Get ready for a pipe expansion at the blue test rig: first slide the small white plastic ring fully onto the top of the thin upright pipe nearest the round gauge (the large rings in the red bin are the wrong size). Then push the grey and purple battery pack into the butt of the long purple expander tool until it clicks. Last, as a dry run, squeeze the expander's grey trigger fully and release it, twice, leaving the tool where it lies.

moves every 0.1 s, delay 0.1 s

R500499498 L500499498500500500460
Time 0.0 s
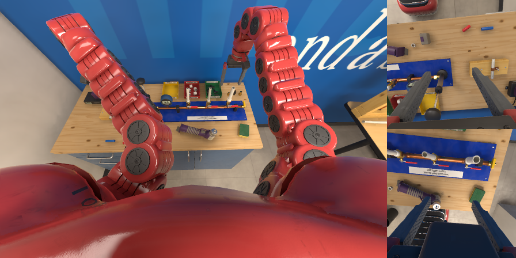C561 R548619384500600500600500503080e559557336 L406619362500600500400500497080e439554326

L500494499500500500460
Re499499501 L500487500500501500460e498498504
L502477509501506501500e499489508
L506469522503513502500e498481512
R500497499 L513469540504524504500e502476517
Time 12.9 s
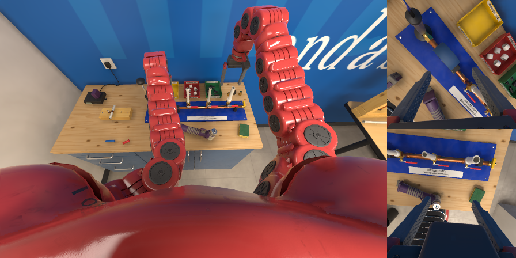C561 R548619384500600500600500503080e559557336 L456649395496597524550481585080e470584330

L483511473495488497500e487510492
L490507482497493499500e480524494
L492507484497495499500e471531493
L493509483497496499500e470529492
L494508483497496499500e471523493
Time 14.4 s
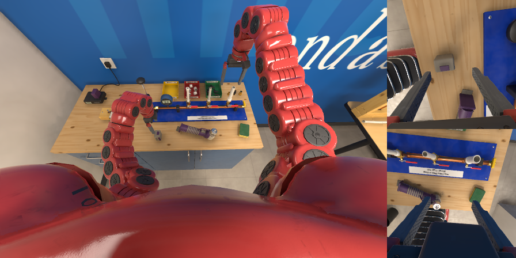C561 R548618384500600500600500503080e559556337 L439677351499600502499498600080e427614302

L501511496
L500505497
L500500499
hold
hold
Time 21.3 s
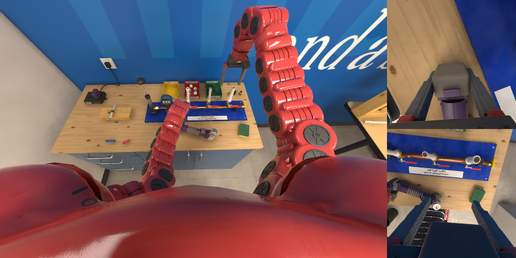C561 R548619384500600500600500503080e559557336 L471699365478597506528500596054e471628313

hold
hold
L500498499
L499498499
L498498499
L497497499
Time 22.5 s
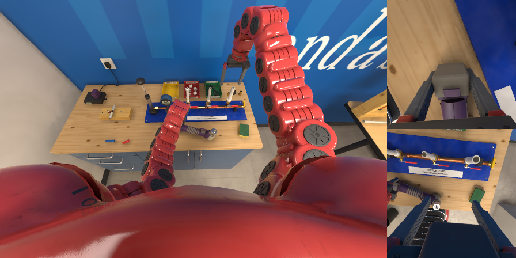C561 R548619384500600500600500503080e558557336 L470699365478597506528500596062e470628313

L503493498
Re499498502 L506484497e503491501
L510471496e504481501
L516461495e510471502
L528458499500500502500e531468504
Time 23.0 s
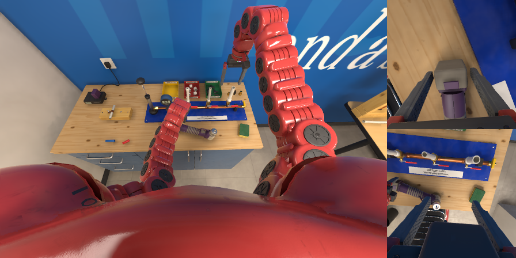C561 R548618384500600500600500503080e558556336 L473694364478597507528500596072e470625313

L541462505501499505460e556471504
L554472504502499508460e580475500
L562481498502500509460e590476495
L565486487502500511460e592474484
R499498498 L564487477503500511460e588470476
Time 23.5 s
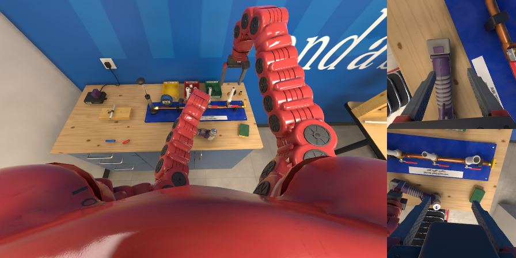C561 R548619384500600500600500503080e558557336 L492679366471595509527500596053e495613313

L555488467503501511471e577468469
L545490463503501510500e559474467
L530492468502501507500
L518495477502500505500
L506497488
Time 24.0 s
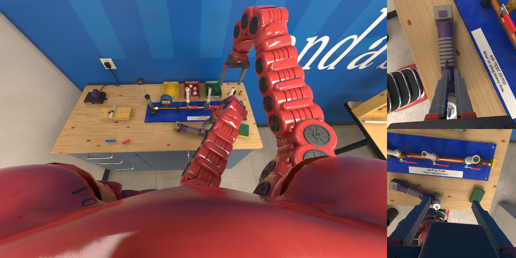C561 R547619384500600500600500503080e558557337 L517675354457589513528500596010e526601301

L501499494500500501500
hold
hold
hold
L499502499
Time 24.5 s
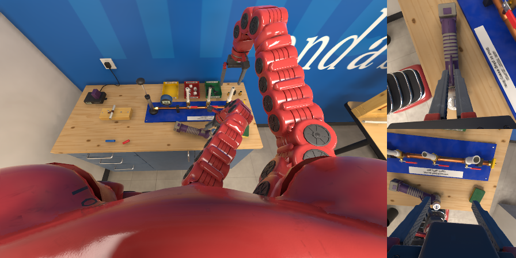C561 R547619384500600500600500503080e558557337 L519674351455588513528500596010e529601298

L498505499
L496511499
L495515500
L494519500
L494520500
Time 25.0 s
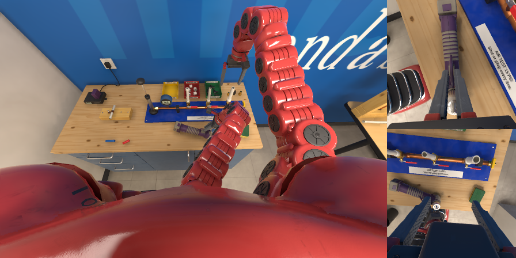C561 R547619384500600500600500503080e558557337 L518679351455588513527500596010e528604299

L495519499
L496516500
L497513500
L497511500
L496509500
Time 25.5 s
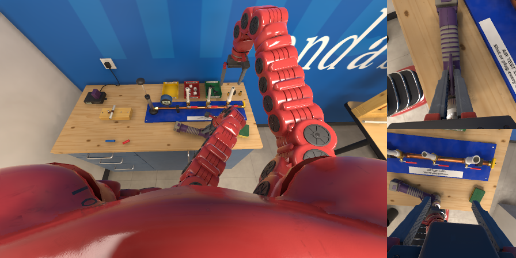C561 R548619384500600500600500503080e558557337 L516688351454588513528500596010e527609300

L497507499
L497505499
hold
hold
L498501499
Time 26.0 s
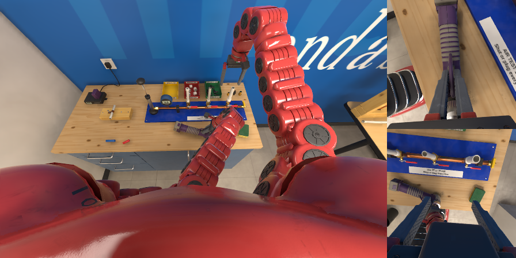C561 R548619385500600500600500503080e558557338 L516689352455588514528499596010e526610301

L499498499
L500492498
L501487498
L501488498
L501492498
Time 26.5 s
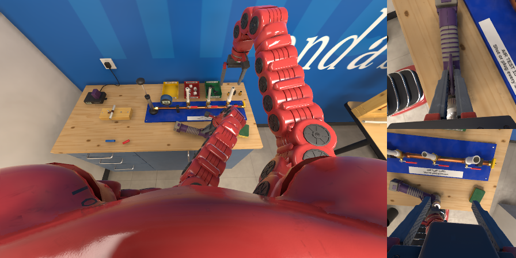C561 R547619384500600500600500503080e558556337 L516686351455588513528500596010e527608300

hold
L499499499
L498502499
L497506499
L496509499
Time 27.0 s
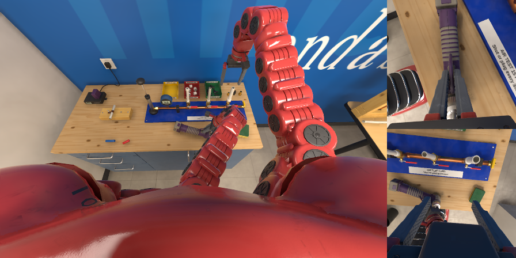C561 R548619384500600500600500503080e558557337 L516686351455588513528500596010e527608300

L496511499
L496509499
L497507499
L497506499
hold
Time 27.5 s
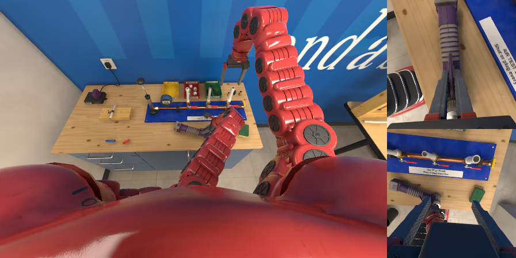C561 R548619385500600500600500503080e558557337 L516689352455588514528499596010e526610301

R499500500
hold
hold
L498501499
L499495498
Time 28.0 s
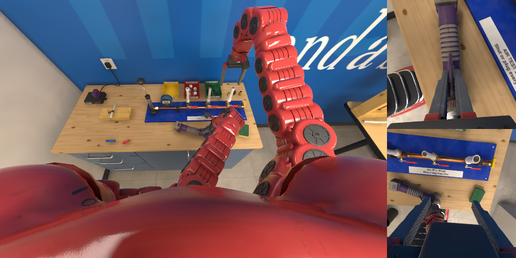C561 R548619385500600500600500503080e558557338 L516689352455588513528500596010e526610302

L502483498
L504470496500500500540
L503461493499500501540
L501455489497499502540e510467497
L496452484494498504540e512456500
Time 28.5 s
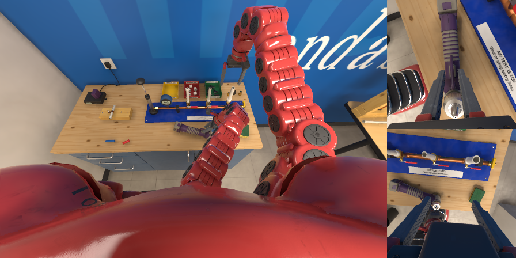C561 R548619384500600500600500503080e558557336 L517678350455588513528501596031e528605298

L491450480492498505540e513454501
L488453479491498506530e506464501
L489457482492497506500e505477503
L490468486493497505500e502490504
L493478491e500500503
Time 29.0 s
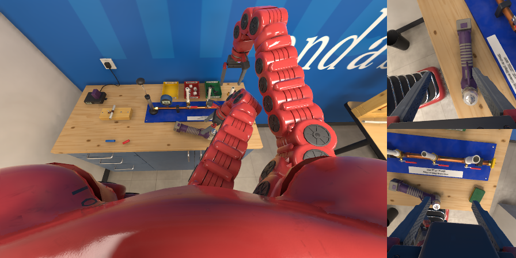C561 R548619384500600500600500503080e558557337 L514657342449586501524513596080e531587297

L495490493497499502500
L497495496
hold
hold
hold
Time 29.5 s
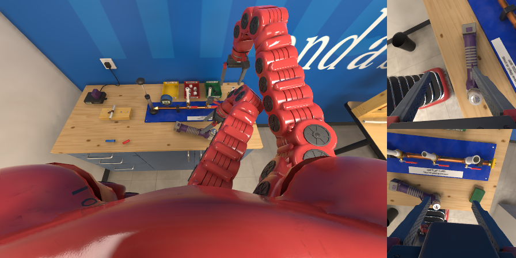C561 R548619384500600500600500503080e558557337 L513654341447585498523517596080e532586297

hold
hold
hold
hold
hold
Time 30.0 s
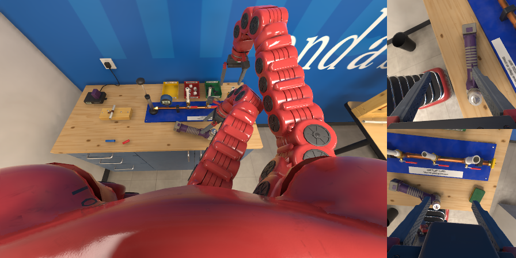C561 R548619384500600500600500503080e558557337 L513654341447585498523517596080e532586297

hold
hold
hold
hold
hold
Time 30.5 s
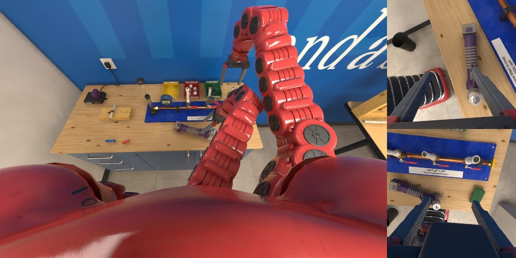C561 R548619384500600500600500503080e558557337 L513654341447585498523517596080e532586297

done
